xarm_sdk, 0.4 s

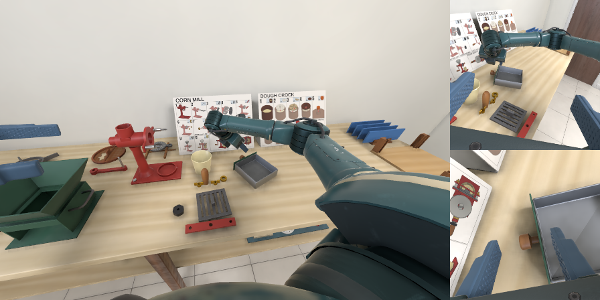R 544 -408 113, 3 -64 -77, -100 -5 0, 57. L 415 94 374, 1 -98 -20, -100 -1 -1, 110. Base. Head -32 36. Camera 103 -46 506, 68 -43 -59, -53 -85 0
right.set_servo_cartesian([544.2, -408.5, 112.8, 180.0, -39.9, -87.3])
right.set_gripper_position(442)
left.set_servo_cartesian([414.5, 93.7, 373.6, -178.3, -78.5, -91.0])
left.set_gripper_position(850)
base.move(0.0, 0.0, 0.0)
head.move(-32.1, 36.3)

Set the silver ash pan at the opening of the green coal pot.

right.set_servo_cartesian([542.2, -420.5, 64.6, 180.4, -39.5, -87.0])
left.set_servo_cartesian([414.5, 93.6, 373.7, -178.2, -78.5, -91.1])
base.move(0.0, 0.1, 0.0)
